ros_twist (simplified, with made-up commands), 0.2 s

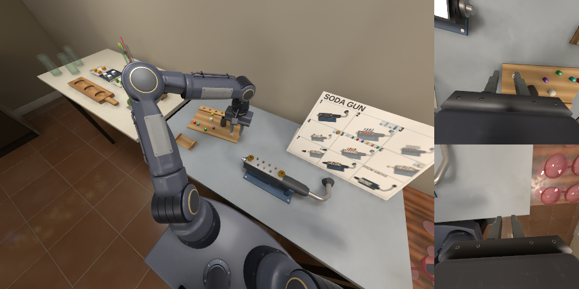R 267 -420 182, 0 0 -100, -1 -100 0, 20. L 463 206 97, -1 0 -100, -16 99 0, 33. Base. Head 33 54. Camera 33 39 620, 49 31 -81, 54 -84 0

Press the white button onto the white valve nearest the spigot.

right_twist: {linear: {x: 0.000, y: 0.000, z: 0.000}, angular: {x: 0.00, y: 0.00, z: 0.00}}
right_gripper: {position: 0.020}
left_twist: {linear: {x: 0.090, y: 0.099, z: -0.109}, angular: {x: 0.01, y: -0.01, z: 0.87}}
left_gripper: {position: 0.033}
cmd_vel: {linear: {x: 0.000, y: 0.000}, angular: {z: 0.00}}
head: {pan: 0.00, tilt: 0.00}
